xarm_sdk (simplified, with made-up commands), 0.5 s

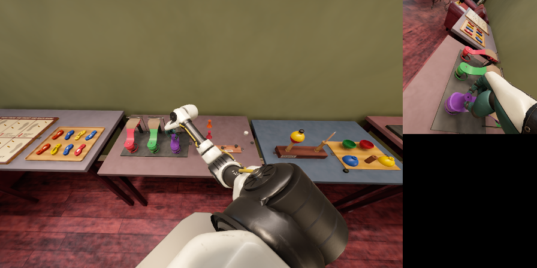R 557 -320 149, 0 0 -100, 85 52 -1, 4, tips 12 34 123, 16 61 125, 7 45 63, -10 43 56, -22 42 51. Base. Head -44 46. Camera 52 -62 758, 49 -48 -73, -69 -72 0
arm.set_servo_cartesian([557.3, -320.3, 148.7, -179.7, 0.0, 121.5])
arm.set_gripper_position(35)
arm.move_thumb(12.4, 34.1, 123.4)
arm.move_index(15.8, 60.9, 125.1)
arm.move_middle(6.8, 45.3, 62.8)
arm.move_ring(-10.1, 43.0, 55.9)
arm.move_little(-21.8, 41.5, 51.2)
base.move(0.0, 0.0, 0.0)
head.move(-43.9, 46.3)

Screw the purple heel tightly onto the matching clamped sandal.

arm.set_servo_cartesian([557.7, -318.1, 150.7, -179.9, -0.2, 113.2])
arm.set_gripper_position(0)
arm.move_thumb(22.2, 73.7, 101.1)
arm.move_index(24.4, 20.4, 100.2)
arm.move_middle(6.8, 45.4, 62.5)
arm.move_ring(-10.2, 43.6, 55.5)
arm.move_little(-21.4, 41.3, 51.0)
head.move(-43.8, 46.3)
